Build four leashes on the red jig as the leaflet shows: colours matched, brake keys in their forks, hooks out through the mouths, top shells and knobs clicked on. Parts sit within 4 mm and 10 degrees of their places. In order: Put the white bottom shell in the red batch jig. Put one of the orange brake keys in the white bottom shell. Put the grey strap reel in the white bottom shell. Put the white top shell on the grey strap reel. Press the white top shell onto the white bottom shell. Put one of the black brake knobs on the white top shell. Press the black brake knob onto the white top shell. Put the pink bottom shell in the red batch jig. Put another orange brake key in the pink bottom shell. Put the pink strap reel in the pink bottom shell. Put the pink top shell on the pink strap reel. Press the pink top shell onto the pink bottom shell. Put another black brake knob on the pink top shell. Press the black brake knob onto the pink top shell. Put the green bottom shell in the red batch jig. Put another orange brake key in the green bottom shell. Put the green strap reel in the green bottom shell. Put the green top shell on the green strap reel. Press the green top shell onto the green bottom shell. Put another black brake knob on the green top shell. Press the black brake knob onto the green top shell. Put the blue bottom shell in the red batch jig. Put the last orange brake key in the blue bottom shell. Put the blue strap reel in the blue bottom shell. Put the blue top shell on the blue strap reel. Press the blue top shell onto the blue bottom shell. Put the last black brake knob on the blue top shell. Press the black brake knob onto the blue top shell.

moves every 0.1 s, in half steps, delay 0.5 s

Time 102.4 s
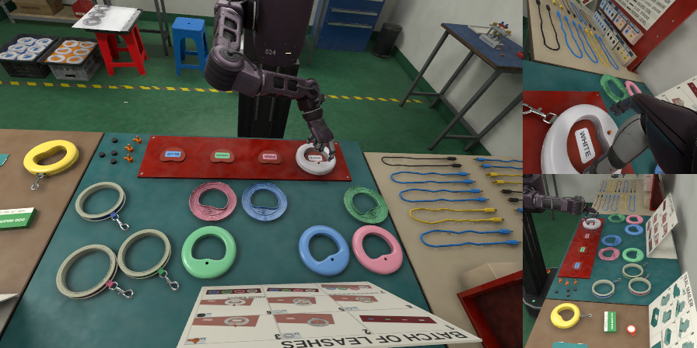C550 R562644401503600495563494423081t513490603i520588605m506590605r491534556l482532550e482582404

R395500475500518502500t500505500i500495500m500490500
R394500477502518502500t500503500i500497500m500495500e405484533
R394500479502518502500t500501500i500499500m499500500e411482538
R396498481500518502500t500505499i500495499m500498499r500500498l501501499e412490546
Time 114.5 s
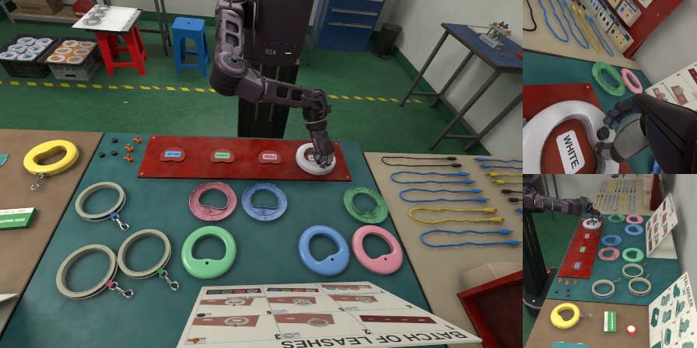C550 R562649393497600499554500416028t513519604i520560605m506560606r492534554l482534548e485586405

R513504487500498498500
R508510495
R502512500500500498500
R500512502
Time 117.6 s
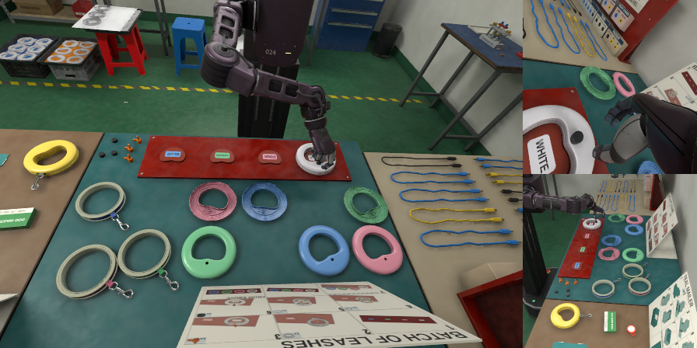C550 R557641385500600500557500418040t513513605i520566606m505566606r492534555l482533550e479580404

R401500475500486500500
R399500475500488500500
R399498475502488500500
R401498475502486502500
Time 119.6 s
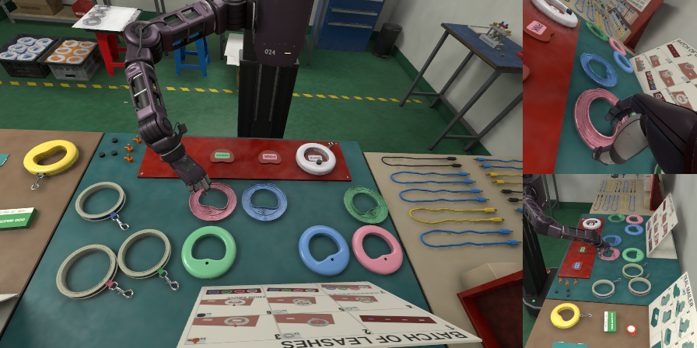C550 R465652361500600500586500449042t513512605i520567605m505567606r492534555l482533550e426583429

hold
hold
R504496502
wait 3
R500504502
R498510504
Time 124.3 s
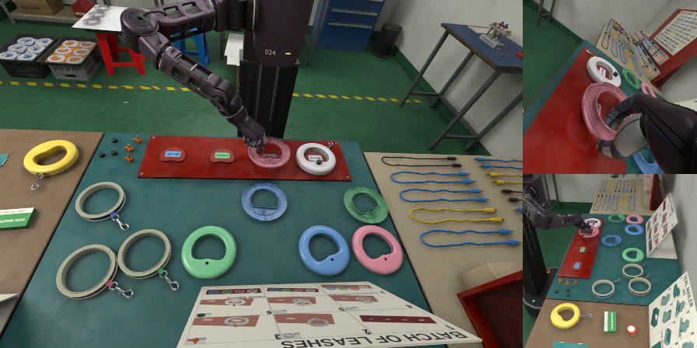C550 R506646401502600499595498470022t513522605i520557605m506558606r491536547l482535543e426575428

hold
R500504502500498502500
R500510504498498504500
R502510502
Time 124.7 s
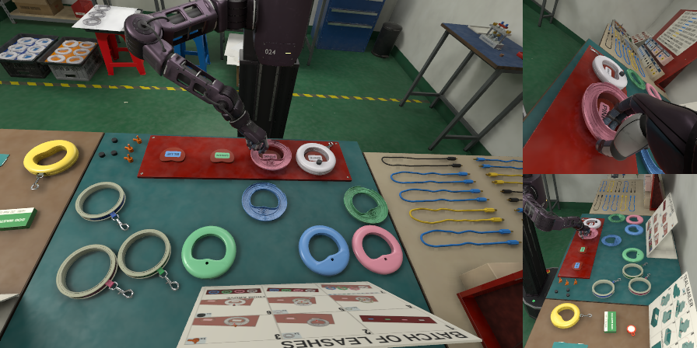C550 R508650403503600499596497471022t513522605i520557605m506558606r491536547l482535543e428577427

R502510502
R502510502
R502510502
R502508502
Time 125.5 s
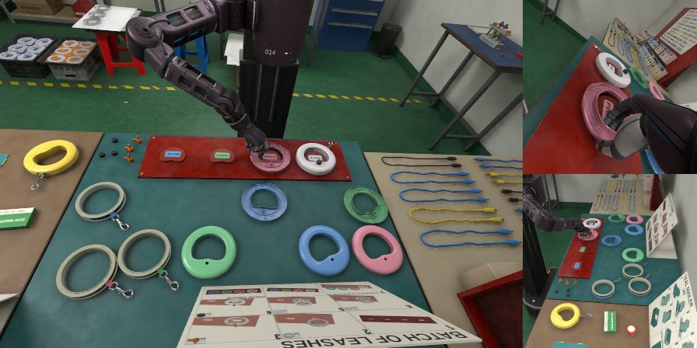C550 R508653403501600499596499472022t513522605i520557605m506558606r491536547l482535543e428579427

hold
hold
R500500500
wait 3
Rt500505499i500498499m499497499
Rt499500500i500499500m500499500
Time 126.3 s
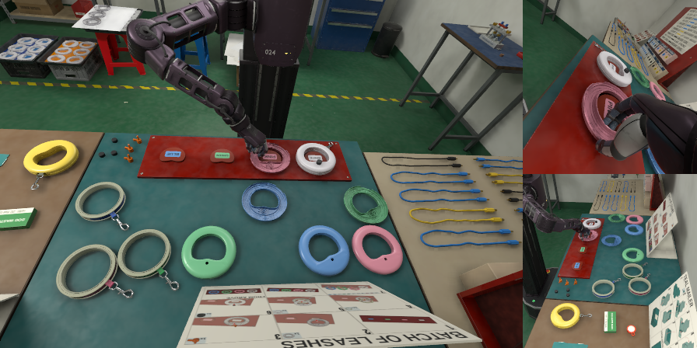C550 R508654403501600499596498472022t513522605i520557605m506558606r491536547l482535543e428580426

Rt500498500i500502500m500502500
Rt500496500i500504500m501504500
Rt500496500i500505500m500505500
Rt500496500i500503500
R502500502500500502500m500501500r500499504l500499503
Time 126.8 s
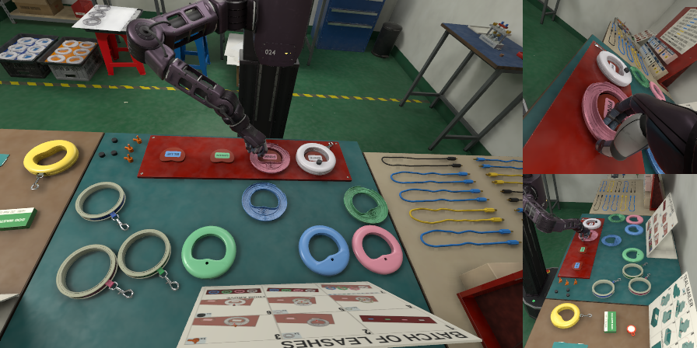C550 R507654403501600499596498472023t513522605i520557605m505558606r491536547l482535543e428580426

Rt500499500r500499503
Rm500499499l501498503
Rr500500502l501499502
R500490502r500500503l501499502
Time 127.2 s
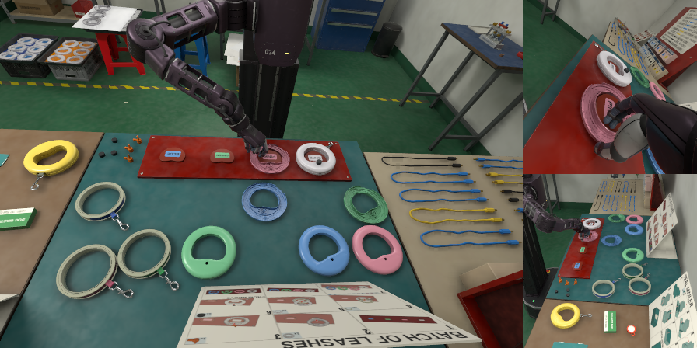C550 R507654403501600499596498472031t513518605i520561605m506562606r491536547l482535543e428580426

R500476502l500499502
R488462499500504500500i500501500
R466454497500512500500r500500502l500500501
R439458493500520500500l500500501
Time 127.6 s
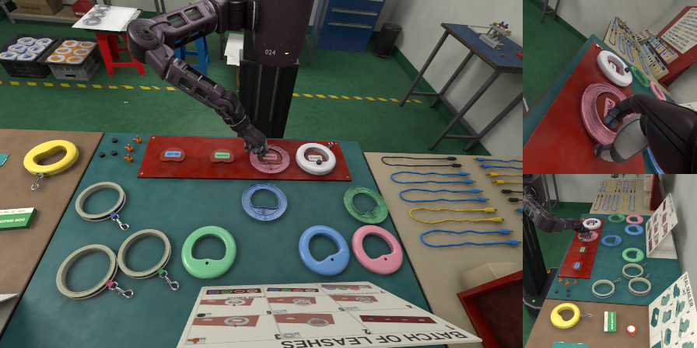C550 R507654403500600499596499472033t512516605i520561605m506562605r491535550l482533546e429580426

R417472489500528500500
R400484487500534500500l500500501
R399494489502534500500r500499501
R398498487502534502500
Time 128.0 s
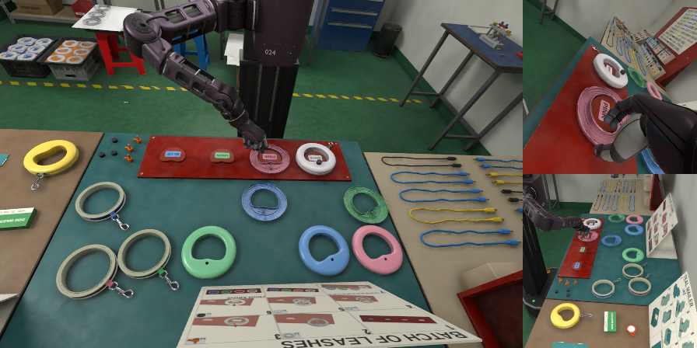C550 R505649403500600499595499470033t512516605i520562605m506562605r491535553l482532548e427577428

R396500485500534502500
R394500485500534502500
R396500487500534502500
R398500487500536502500
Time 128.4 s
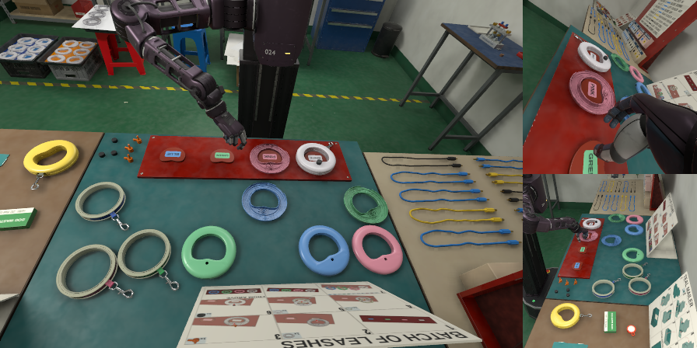C550 R486643400501600499587499450033t512516605i520562605m506562605r491535555l482532549e416574442

R398500487500536500500
R396500485500534500500
R396500485500534502500
R396500485500534502500
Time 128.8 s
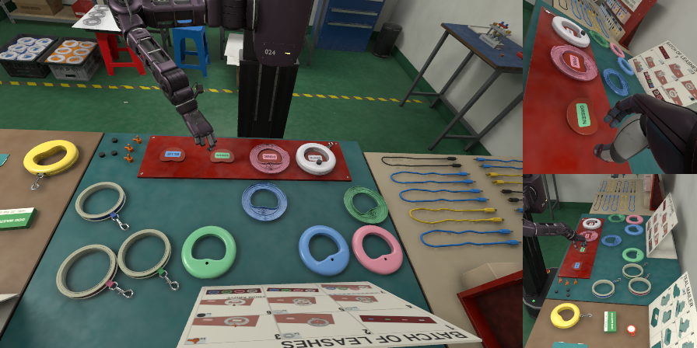C550 R464643397500600499571499430033t512516605i520562605m506562605r491534555l482532550e408575459

R396498485500534500500
R398502487500534500500
R402506487500534502500
R417512489500530502500
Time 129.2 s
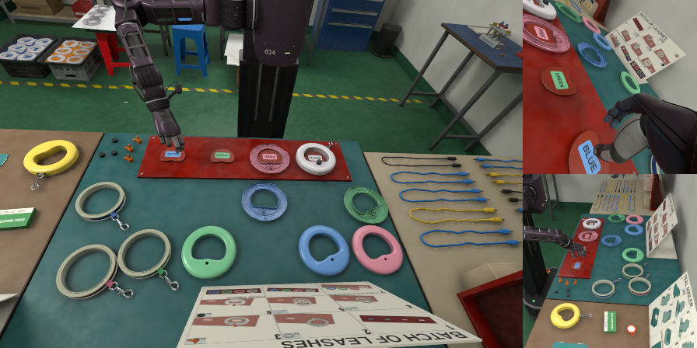C550 R441643394501600500551499414033t512516605i520562605m506562605r491534555l482532550e406576471

R435518492502522502500
R457524494500514502500
R478524496500508502500
R492518499
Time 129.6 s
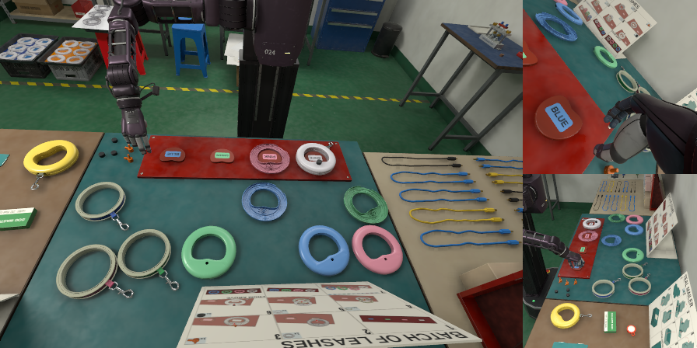C550 R416644391501600500525500403033t512516605i520562605m506562605r491534555l482532550e405576475

hold
hold
hold
hold
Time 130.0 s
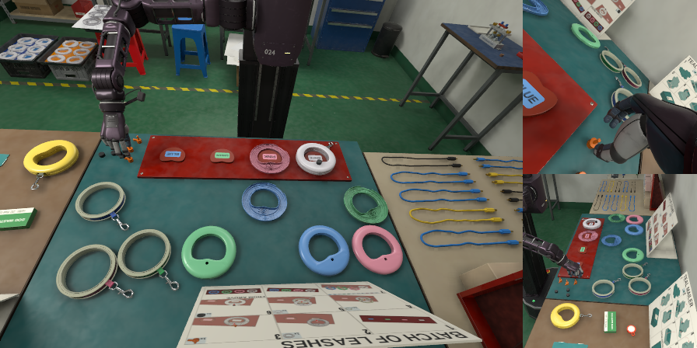C550 R406648390500600500513500401033t512516605i520562605m506562605r491534555l482532550e406576473

hold
R506498499
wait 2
R502500500
hold
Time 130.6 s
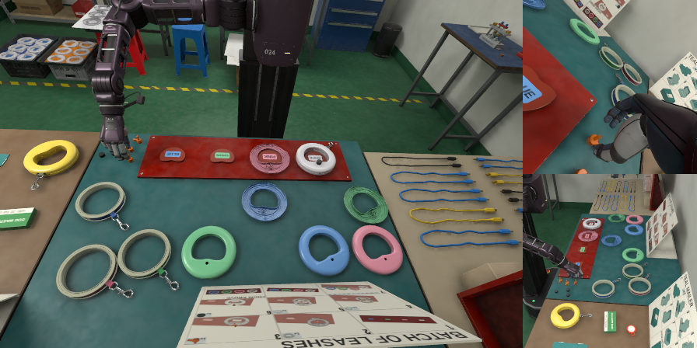C550 R405650390500600501513501401033t512516605i520562605m506562605r491534555l482532550e406576472

hold
R502504502498500500500
R500508504
R498516504
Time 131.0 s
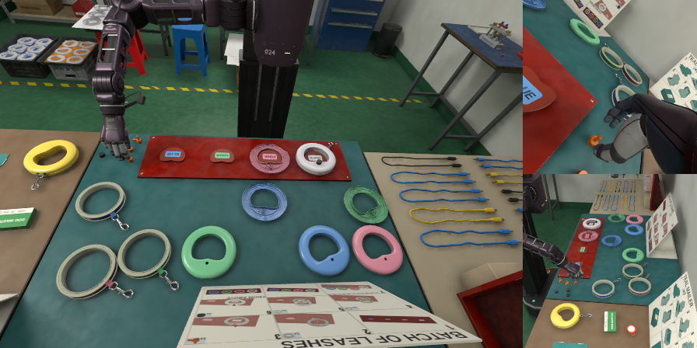C550 R406650389500600501513501401033t512516605i520562605m506562605r491534555l482532550e406576472

R500522502
R502524500
R502522500
R502518502
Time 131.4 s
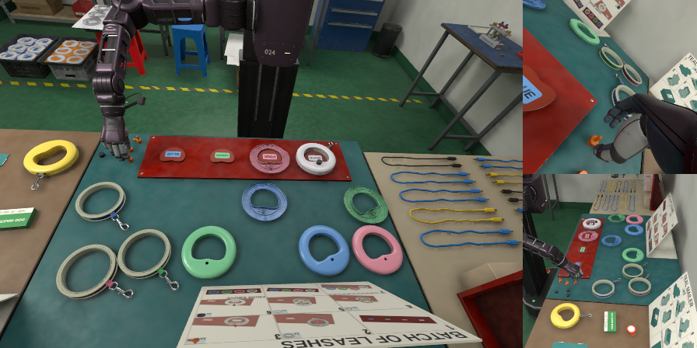C550 R405651390500600500513500401033t512516605i520562605m506562605r491534555l482532550e406576471

R504512500
hold
hold
R502498502
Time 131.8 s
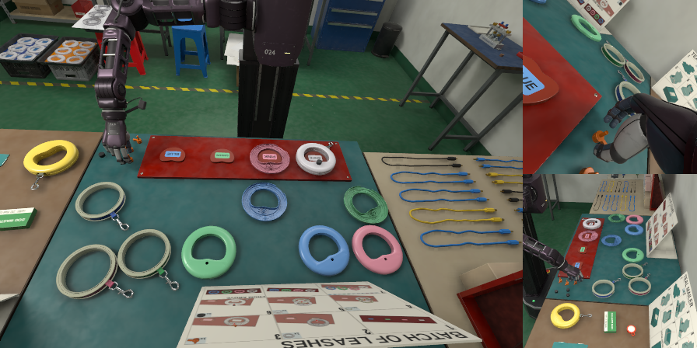C550 R405656390500600500513500401033t512516605i520562605m506562605r491534555l482532550e406577469

hold
Rt500507500i500494500m500495500
Rt500513500i500488500m500489500
Ri500488500m500489500
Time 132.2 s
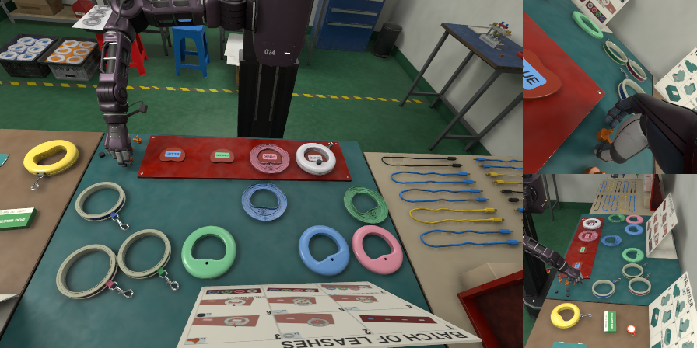C550 R405658390500600500513500401033t512516605i520562605m506562605r491534555l482532550e406577468

Rt500504499i500499500m500499500
Rt501507498i500497499m500497499r500500498l501501498
hold
R504496500r500500497
R504484500t500504499i499497499l500500498
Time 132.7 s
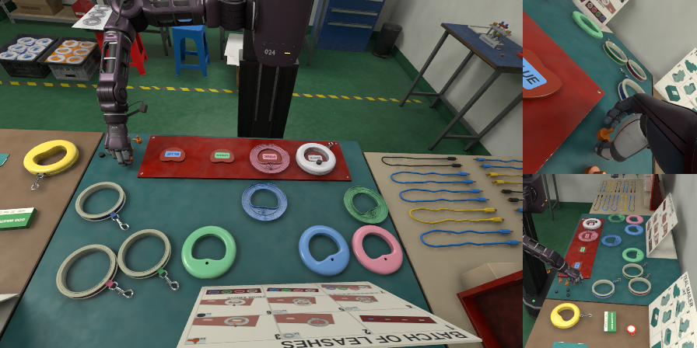C550 R405658390500600500513500401024t512521605i520558605m506558605r491534555l482532550e406577468

R504466500r500500498
R512446499500498500500r500500498l500500498
R526434496r500501498l500501499
R553444489500496500500
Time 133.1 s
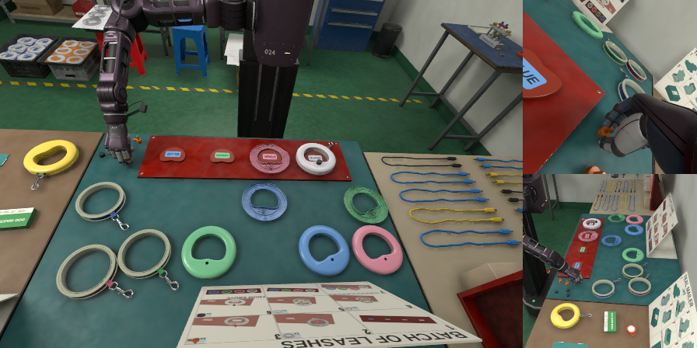C550 R405658390500600500513500401011t513529604i520553605m506552605r491534554l482533548e406577468

R581458481500496500500t501505499
R598478477502494500500r500501499l500500499
R604492477502494500500
R609500480500494498500
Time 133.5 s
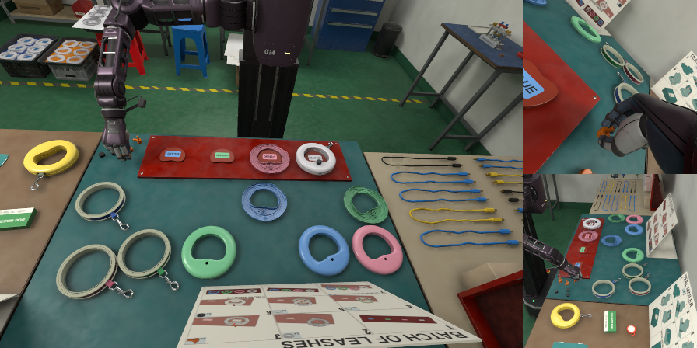C550 R406651389500600500513500401010t512529604i520552605m506551605r491534552l482533546e406576471

R609500484500492498500
R607500488500492500500
R608500490500494500500e513496445
R610500492500494498500
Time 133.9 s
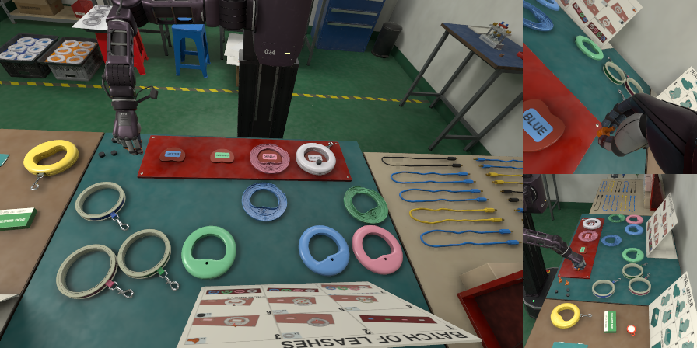C550 R421642386500600500516500401010t513530604i520552605m506552605r492535550l482534546e406576471

R608498494500494498500
R608500500500494500500
R609500504500492500500
R609500508500492500500
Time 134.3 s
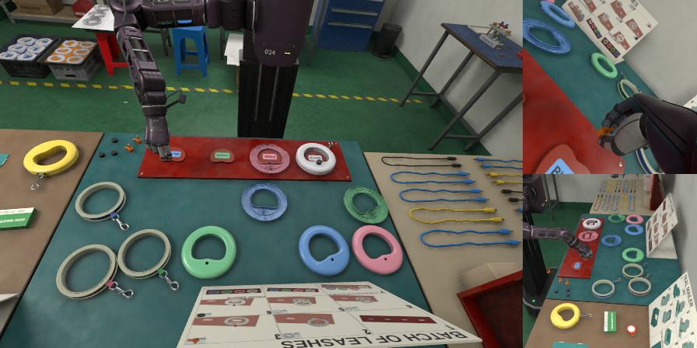C550 R443642382500600500521500402010t513530604i520553605m506552605r492535550l482534545e408576461

R607500510500494500500e544508432
R606498513500494500500e550504431
R608498514500494500500e554508433
R608500518500494500500e562514434
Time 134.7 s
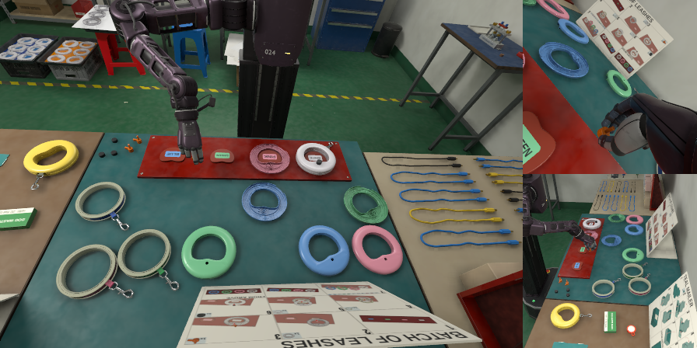C550 R466642381500600500525500403010t513530604i520553605m506552605r492535550l482534545e413576448

R604500523500494500500e569512438
R599502525500494500500
R591506524500494500500
R572520520500494498500
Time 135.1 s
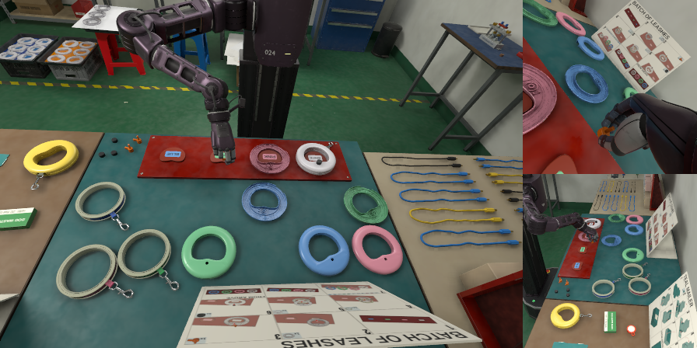C550 R489642383500600500530500405010t513530604i520553605m506552605r492535550l482534545e422578433

R547532514
R523534508t500503499i500498500
R508528503l501500501
R502516502r500500501
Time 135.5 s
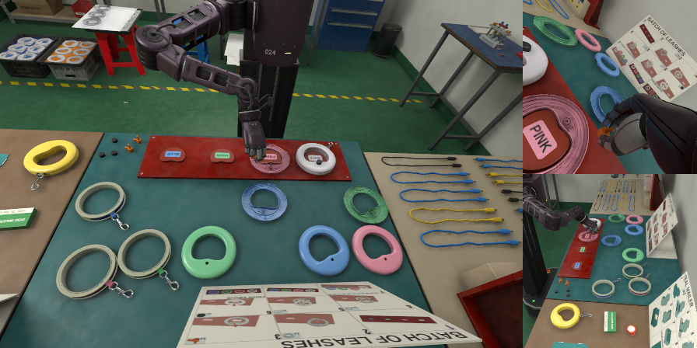C550 R513642388500600500535500406010t513530604i520553605m506552605r492535550l482534545e441583417

hold
hold
hold
hold
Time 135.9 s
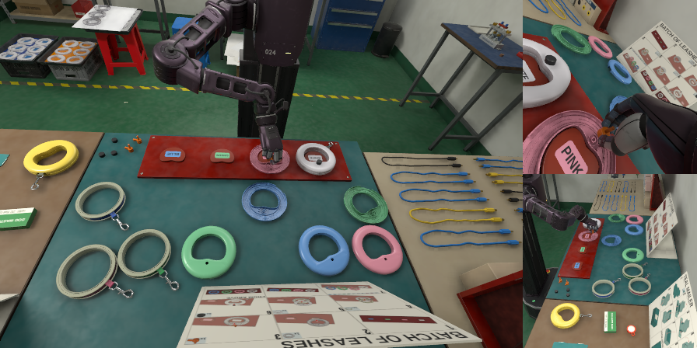C550 R522648390501600500536500407010t513530604i520553605m506552605r492535550l482534545e446587414

hold
R500498502
R498498502500500502500
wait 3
R500504502498500496500
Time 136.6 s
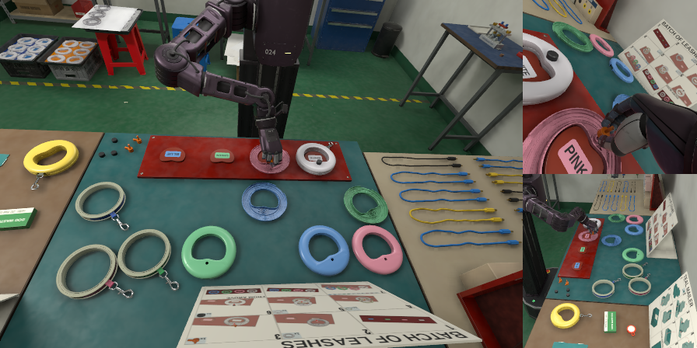C550 R522650390501600500537500407010t513529604i520553605m506552605r492535551l482534546e447589415

R498510504495500494500
R499512506495500494500
R500512502
R502510500500500500500
R502506502
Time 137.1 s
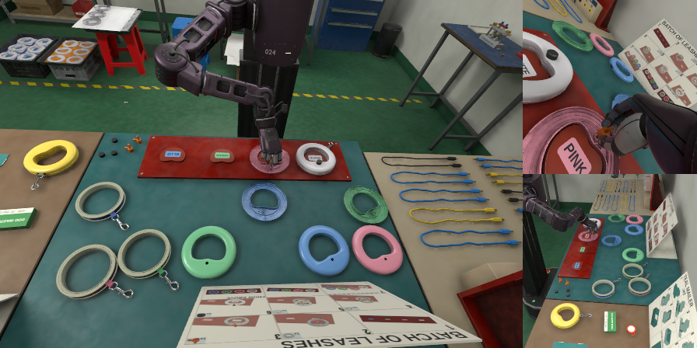C550 R521650390501600500537500407010t513529604i520553605m506552605r492535551l482534546e446589415

R502502502e500496498
Re502496498
hold
hold
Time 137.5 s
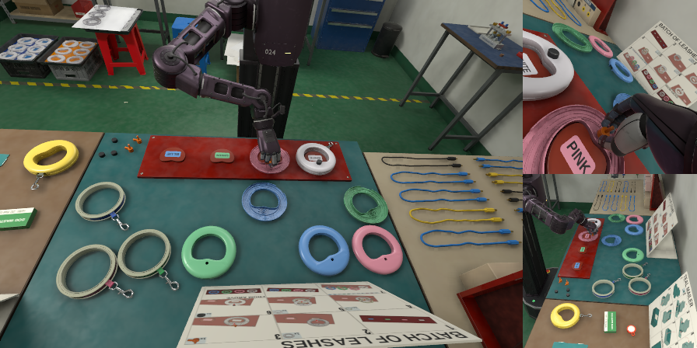C550 R521652391504600498536497407010t512529604i520553605m506552605r492535551l482534546e445591416

Rt500502500i500499500m500499500
Rt500501500i500499500m500499500
Rt500498500i500502500m500502500
Rt500496500i500505500m500505500
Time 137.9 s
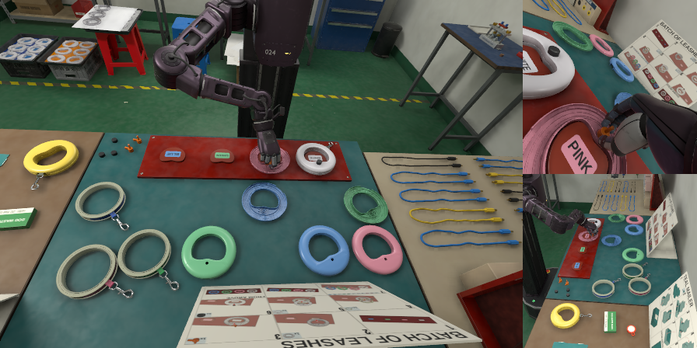C550 R521653391504600498537497407010t512529604i520553605m506552605r492535551l482534546e445591416

Rt500488500i500511500m500511500r500500501l500500501
Ri500508500m500509500r500500502l500499502
hold
Rr500500502l500499502
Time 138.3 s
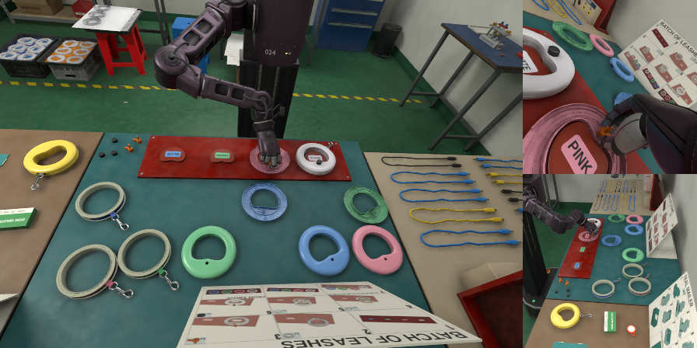C550 R521653391504600498537497407011t512529604i520553606m506552605r492535551l482534546e445591416

Rl500499502
Rr500500502l500500501
Rl500500501
R502498502l500500501
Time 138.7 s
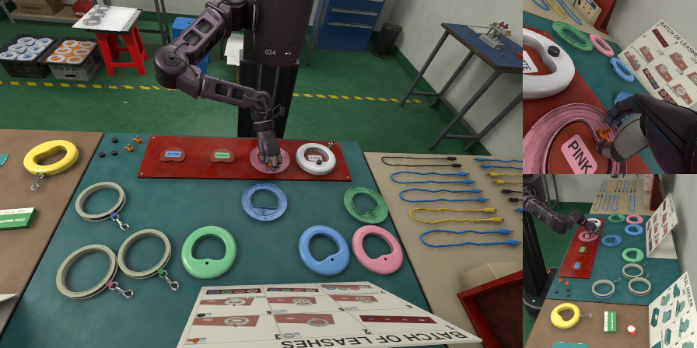C550 R521653391504600498536497407032t512518604i520562606m506562605r492535552l482533547e445591416

R502488502r500499501
R502474502
R498454498
R491434489500502500500e490450497
R475430472500506500500e478444504
R455442448500510502500
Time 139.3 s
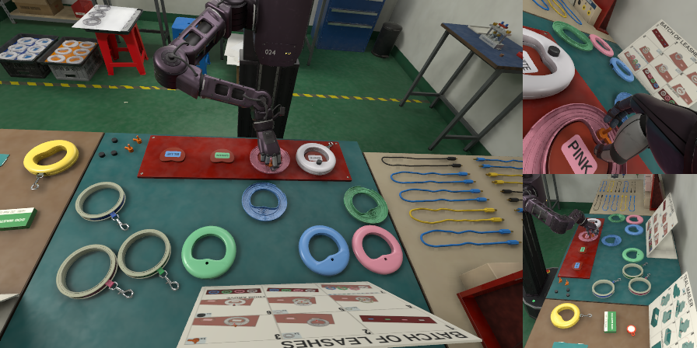C550 R521652391504600498536497407033t512517604i520562606m506562605r492535555l482532550e445591416

R439460427500514502500
R433480420500514502500
R428492418502514502500
R428496416500516502500
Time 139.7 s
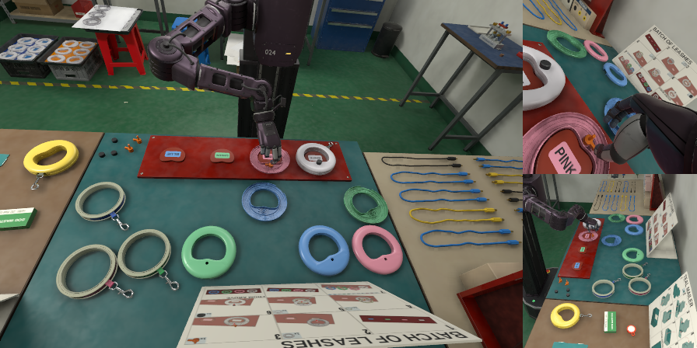C550 R518640388504600498535497406033t512517604i520562606m506562605r492534555l482532550e442582416

R428498416500516502500
R428500418500516502500e496488502
R428498418498516502500
R428498416498516502500
